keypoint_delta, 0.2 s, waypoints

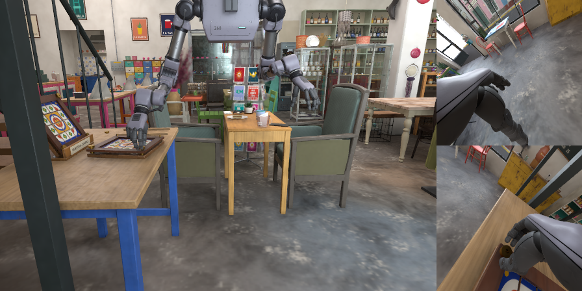R -336 322 1168, -1 100 1, -11 1 -99, 34, tips 15 23 124, 23 71 125, 5 71 125, -11 40 66, -27 38 59. L 388 179 1308, 0 100 0, -52 0 85, 96, tips 15 12 123, 26 -105 124, 5 -106 125, -16 -106 122, -40 -102 103. Base. Camera 1162, 0 27 96, 100 1 0

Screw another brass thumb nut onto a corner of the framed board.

R498500500479501495528499501t500500500i500500500m500501500r500500499l500500500 L500500500500500500500500500i500500500m500500500 B500500500
